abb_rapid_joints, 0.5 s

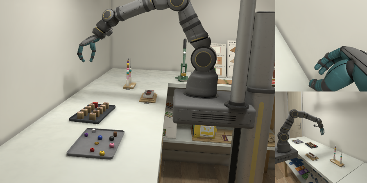R joints 8 20 -2 91 27 38 -43, 576 -25 1005, 0 0 -100, 96 29 0, 20, tips 13 23 105, 20 56 106, 6 56 106. Torso joints 516. Base. Camera 181 1262 1174, 12 -97 -23, -99 -13 3
MoveAbsJ [7.7,20.0,-1.9,90.9,26.8,38.0,-42.9], vmax, fine, tool0;
g_MoveTo 20.4;
Set_thumb [12.6,22.7,104.7];
Set_index [20.1,55.9,105.6];
Set_middle [5.9,55.6,105.6];
Set_torso [516.2];
Set_base [0.0,0.0,0.0];

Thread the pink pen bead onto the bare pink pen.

MoveAbsJ [-3.8,14.9,5.4,97.7,23.4,35.2,-39.7], vmax, fine, tool0;
g_MoveTo 20.3;
Set_thumb [12.9,23.5,104.7];
Set_index [20.1,55.2,105.7];
Set_middle [5.9,55.7,105.6];
Set_base [0.1,-0.1,0.0];
